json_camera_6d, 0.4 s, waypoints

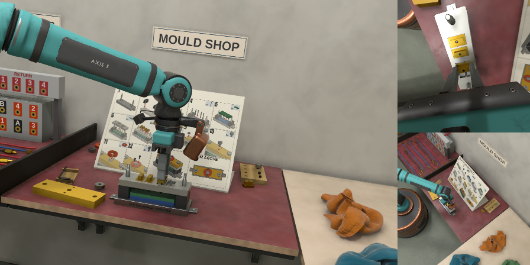R -95 107 957, -12 96 25, 15 -23 96, 26. Base. Camera 444, 11 -96 -24
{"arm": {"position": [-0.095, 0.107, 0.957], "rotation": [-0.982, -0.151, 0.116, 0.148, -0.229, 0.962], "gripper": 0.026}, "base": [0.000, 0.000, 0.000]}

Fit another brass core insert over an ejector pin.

{"arm": {"position": [-0.097, 0.119, 0.961], "rotation": [-0.982, -0.150, 0.116, 0.148, -0.229, 0.962], "gripper": 0.000}, "base": [0.000, 0.000, 0.000]}
